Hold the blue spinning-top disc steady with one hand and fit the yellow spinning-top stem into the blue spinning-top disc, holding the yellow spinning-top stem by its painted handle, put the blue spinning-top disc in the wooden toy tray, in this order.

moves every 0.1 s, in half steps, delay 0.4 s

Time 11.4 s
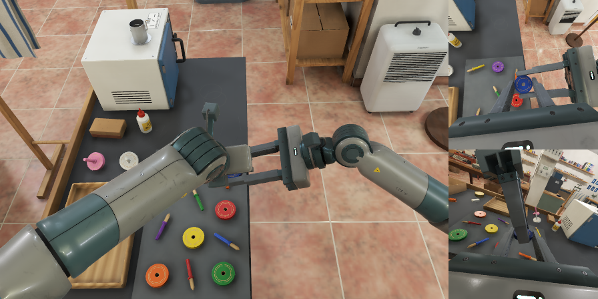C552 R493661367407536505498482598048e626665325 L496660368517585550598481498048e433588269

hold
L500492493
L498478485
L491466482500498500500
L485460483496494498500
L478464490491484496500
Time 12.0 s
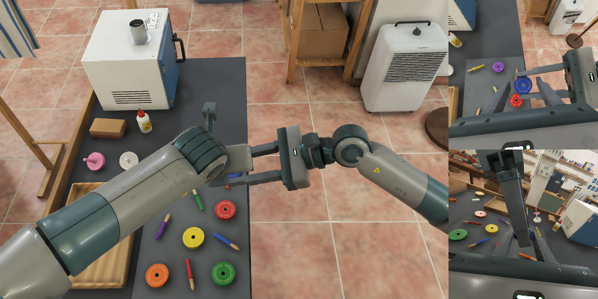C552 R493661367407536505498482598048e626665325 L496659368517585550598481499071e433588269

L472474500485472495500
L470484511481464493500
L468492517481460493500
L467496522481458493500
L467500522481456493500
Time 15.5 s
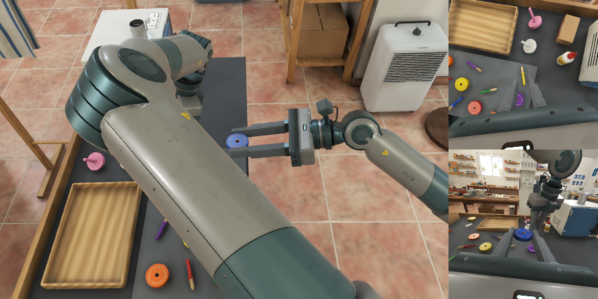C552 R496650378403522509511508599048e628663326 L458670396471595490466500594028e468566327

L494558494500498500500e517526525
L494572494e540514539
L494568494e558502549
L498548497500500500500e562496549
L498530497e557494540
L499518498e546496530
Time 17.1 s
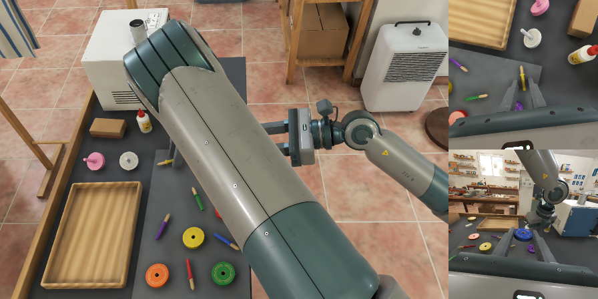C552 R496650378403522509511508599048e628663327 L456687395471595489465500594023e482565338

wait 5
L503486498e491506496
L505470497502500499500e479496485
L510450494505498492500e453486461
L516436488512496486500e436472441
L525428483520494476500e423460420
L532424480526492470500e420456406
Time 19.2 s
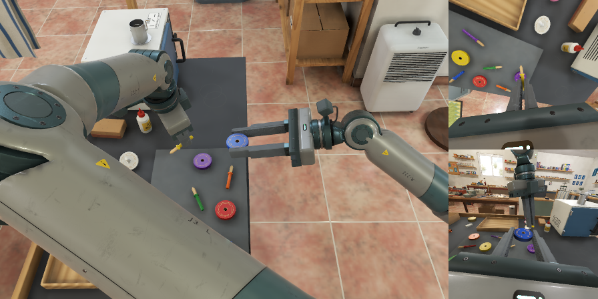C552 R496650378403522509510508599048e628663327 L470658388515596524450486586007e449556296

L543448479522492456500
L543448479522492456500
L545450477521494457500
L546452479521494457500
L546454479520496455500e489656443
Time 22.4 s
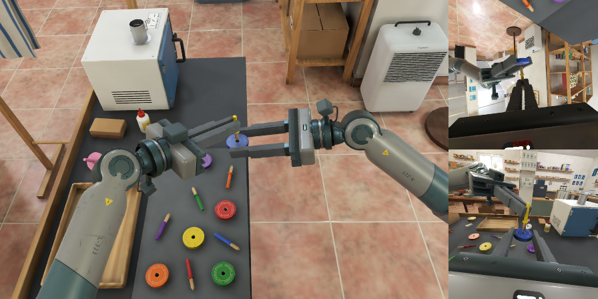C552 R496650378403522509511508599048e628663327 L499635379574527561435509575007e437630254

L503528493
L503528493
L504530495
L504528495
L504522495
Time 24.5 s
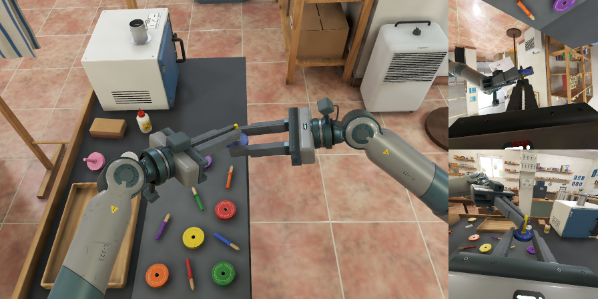C552 R496648378403521509511508599048e628663327 L499640378574528561435509575007e438633253

R503498498
R514496496
R527492495
R547488493
R565484491
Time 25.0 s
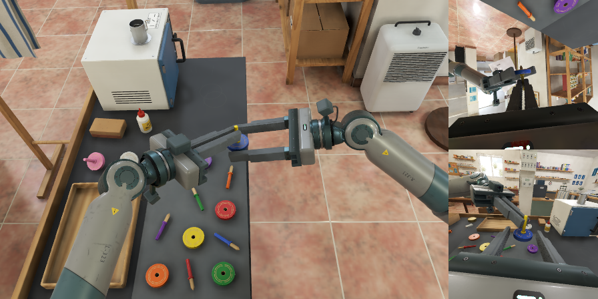C552 R496650378403522509511508599071e628663326 L499641378574527561435509575007e439634253

R583480487 L495498496498496501500
R591478484 L487502494495492503500
R587478482 L462508488491488508500
R576482482 L437516482486484511500
R558486484 L406524473482478513500
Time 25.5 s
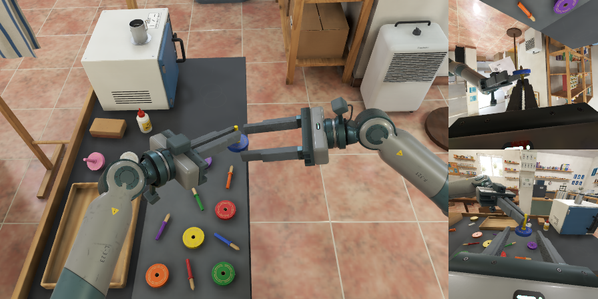C552 R504648377403522509511508599071e633665327 L499641378574527561435510575007e439634253

R541490487 L387528468481476514500
R523492491 L375532464482474516500
L371534464483474515500
L371536464483474515500
L369538462482476513500
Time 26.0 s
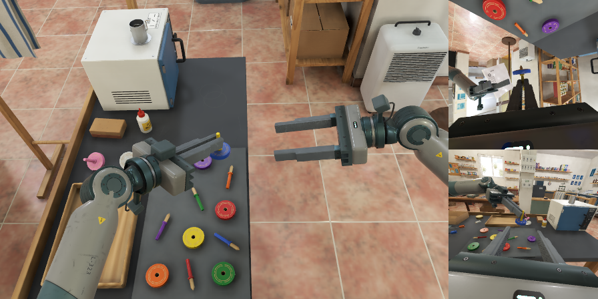C552 R521644374403522509511508599071e649669326 L484645374563539567425512565007e437628244

L371540461485476514500
R503498498 L371542461485474514500
L374546462485474514500
L374548462485474514500
L377556463485474514500
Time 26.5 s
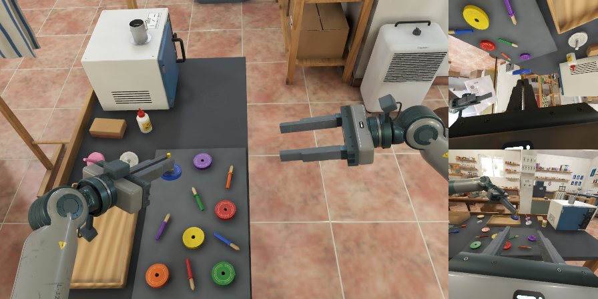C552 R522644374403522509511508599071e650670326 L456653367546553571413510549007e438628235

L380560465487472513500
L394564468487474513500
L413560473488476512500
L439552481492482510500
L463542485494486509500
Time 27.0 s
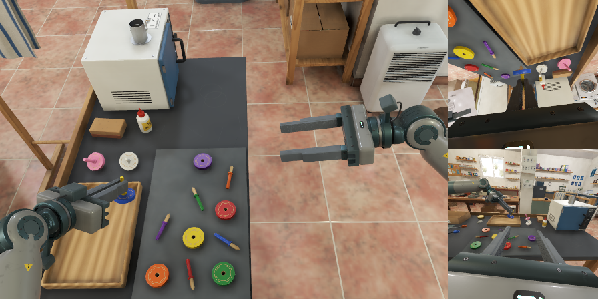C552 R523644374403522509511508599071e650670326 L432663360529563572406507532007e439628231

L480530491496490505500
L491520494498494504500
L496512498499496503500
L499508498
L502502499
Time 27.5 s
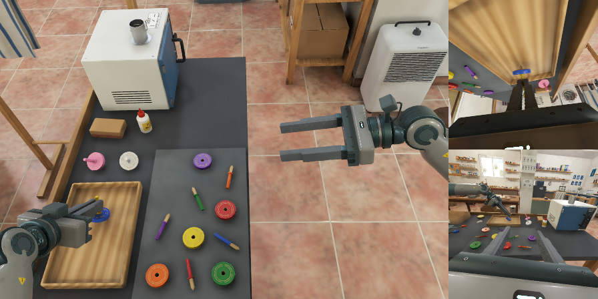C552 R523644374403522509511508599071e651670326 L416676355513570571402501517007e439628229

hold
hold
hold
L502498499500500500523
hold
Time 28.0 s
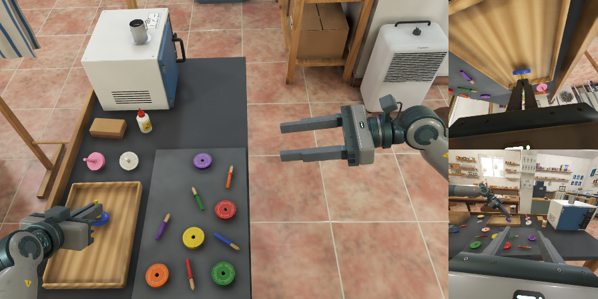C552 R523644374403522509511508599071e650670326 L415678355511570570401500516007e439628228

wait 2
L502494496
L501486490
L501476483500500500516
L498454473
L498434466500500500519
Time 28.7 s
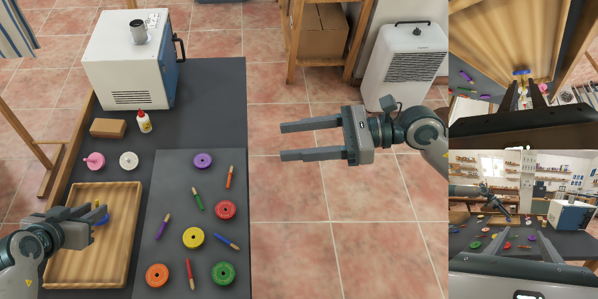C552 R523644374403522509511508599071e651670326 L415679355511570570401500516030e439628228

L497406464e506504482
L497390464500500500509e505510492
L497390472
L498402478
L501424486
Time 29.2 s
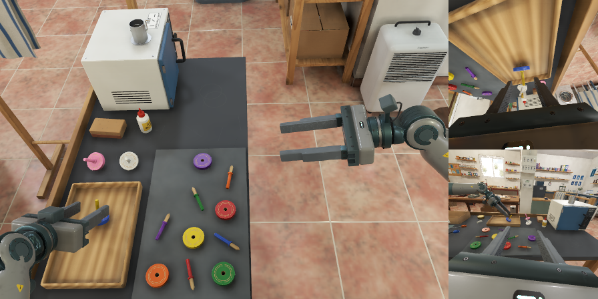C552 R523644374403522509511508599071e650670326 L414670351511570570401500515061e440627224

L501444490
L501466495
hold
hold
hold
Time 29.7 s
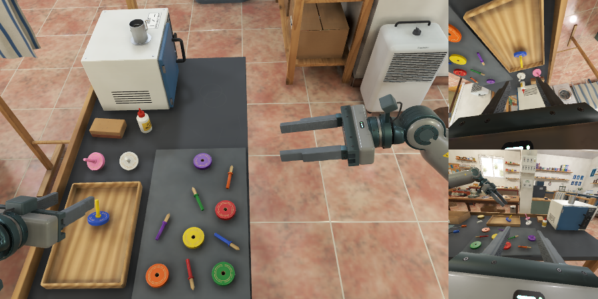C552 R523644374403522509511508599071e650670326 L414650346511570570401500515070e440627224

hold
hold
hold
hold
hold
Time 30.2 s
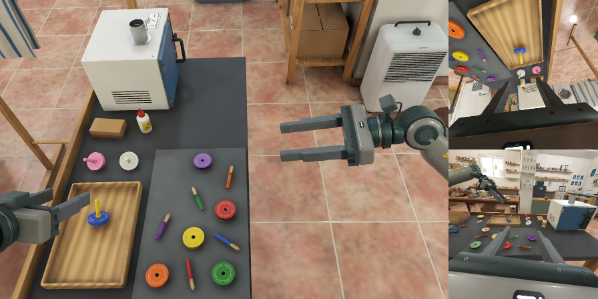C552 R523644374403522509511508599071e650670326 L413648346511570570401500516070e440626224

hold
hold
hold
hold
hold
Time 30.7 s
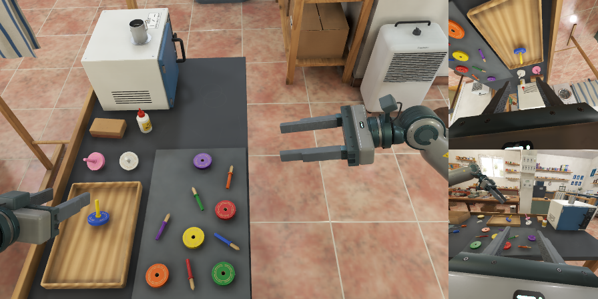C552 R523644374403522509511508599071e650670326 L413648346511570570401500516070e440626224

done
